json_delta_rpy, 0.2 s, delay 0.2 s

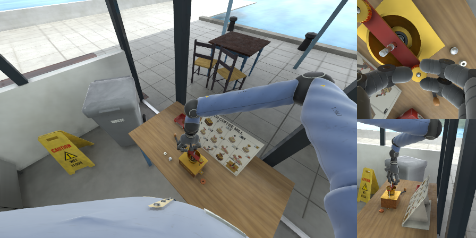R 520 71 165, -1 1 -100, -30 95 2, 10, tips 0 -17 157, 15 14 159, -15 16 159. Camera 131 18 946, 61 19 -77, 29 -96 0

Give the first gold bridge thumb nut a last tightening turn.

{"arm": {"position": {"x": -0.3, "y": -0.7, "z": -0.1}, "rotation": {"roll": -0.1, "pitch": 0.2, "yaw": -3.4}, "grip": 0.00}}
